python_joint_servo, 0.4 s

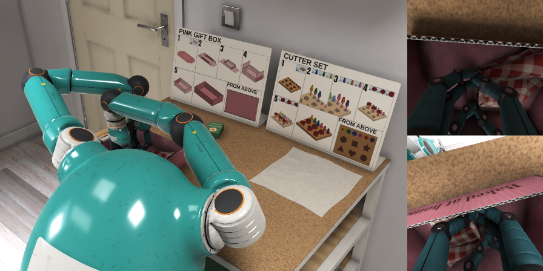R joints 139 -18 -79 42 96 -85 15, 349 325 26, 10 1 -100, 28 96 4, 0, tips 0 -6 144, 12 5 146, -12 6 146. L joints 105 97 -75 120 -80 83 -45, 432 324 24, -5 0 -100, -5 -100 0, 0, tips 0 3 143, 12 -8 142, -12 -4 147. Torso joints 343. Base. Camera -549 -569 897, 71 46 -53, 55 -84 0
right.servo_j([2.420, -0.320, -1.384, 0.731, 1.682, -1.486, 0.267])
right.gripper.move(0.000)
right.move_thumb(0.000, -0.006, 0.144)
right.move_index(0.012, 0.005, 0.146)
right.move_middle(-0.012, 0.006, 0.146)
left.servo_j([1.824, 1.687, -1.310, 2.102, -1.392, 1.444, -0.785])
left.gripper.move(0.000)
left.move_thumb(0.000, 0.003, 0.143)
left.move_index(0.012, -0.008, 0.142)
left.move_middle(-0.012, -0.004, 0.147)
torso.move(0.343)
base.move(0.000, 0.000, 0.000)

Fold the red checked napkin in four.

right.servo_j([2.454, -0.373, -1.406, 0.622, 1.731, -1.481, 0.213])
right.move_thumb(0.000, 0.002, 0.140)
right.move_index(0.012, -0.002, 0.142)
right.move_middle(-0.012, -0.002, 0.143)
left.servo_j([1.819, 1.706, -1.307, 2.088, -1.385, 1.447, -0.817])
left.move_thumb(0.000, -0.016, 0.131)
left.move_index(0.012, -0.001, 0.140)
left.move_middle(-0.012, 0.017, 0.135)
